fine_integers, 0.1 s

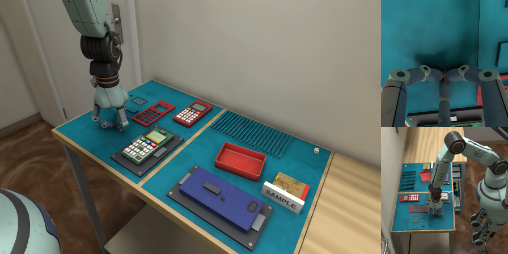R 398 144 4, 0 0 -100, 77 -63 0, 10, tips 0 -13 134, 11 6 134, -11 6 134. Base. Camera 34 -376 471, 66 44 -61, 58 -81 4
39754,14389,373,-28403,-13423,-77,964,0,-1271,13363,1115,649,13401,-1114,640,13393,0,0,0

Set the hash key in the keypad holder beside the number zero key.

39730,14382,270,-28401,-13422,-59,0,0,-1071,13063,615,349,12901,-614,340,12893,-6,25,0
